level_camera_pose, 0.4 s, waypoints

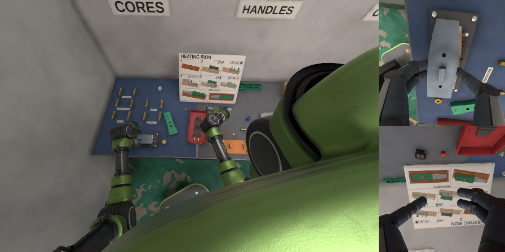R 166 795 532, 0 57 82, -100 3 -2, 53, tips 0 -36 133, 12 35 134, -12 35 134. L -299 882 360, 0 100 -1, 4 1 100, 50, tips 0 34 145, 12 -32 147, -12 -33 147. Base. Head -28 63. Camera 945, 0 89 45, 100 0 0
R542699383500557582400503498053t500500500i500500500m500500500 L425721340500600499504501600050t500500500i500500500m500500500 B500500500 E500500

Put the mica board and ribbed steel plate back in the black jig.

Rt500499500i500499500m500500499 L426722343500600499503501600035t500490498i500507499m500508499
